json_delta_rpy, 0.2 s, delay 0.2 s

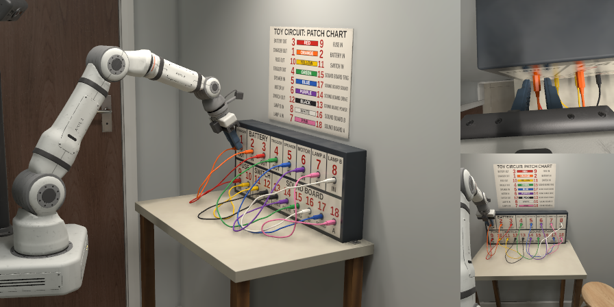R 653 357 176, 46 17 -87, 34 -94 0, 22. Base. Camera 327 -1771 592, 14 97 -20, 99 -14 1

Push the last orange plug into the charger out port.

{"arm": {"position": {"x": -11.8, "y": -25.6, "z": 24.5}, "grip": 0.56}}
